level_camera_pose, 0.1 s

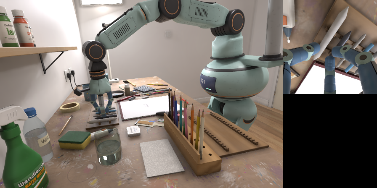R -181 262 623, -2 100 10, -22 -10 97, 17, tips 0 -27 147, 10 6 147, -10 6 147. Base. Camera 328, -2 30 95, 100 7 0
R455566406498600510478490597017t500500500i500500500m500500500 B500500500

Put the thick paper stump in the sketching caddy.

R455567406498600510478490597017
